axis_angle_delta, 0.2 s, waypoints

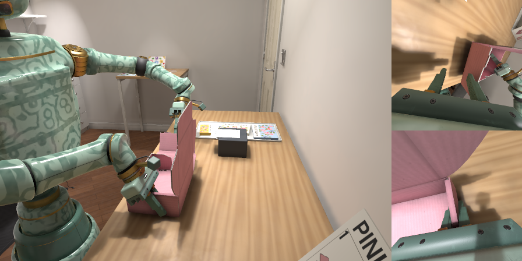R 550 -84 21, 53 6 -85, 11 -99 0, 9. L 478 252 79, 8 -66 -75, 7 -74 66, 49. Base. Camera 790 -547 474, -26 88 -40, 96 28 -3

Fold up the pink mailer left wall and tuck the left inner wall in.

right position: 0.1 -0.2 -0.8; rotation: 0.44 -0.81 -0.40 1.0; gripper: 0.7
left position: 0.9 -3.7 -1.3; rotation: -0.94 -0.02 -0.35 0.4
base: 0.0 0.0 0.0
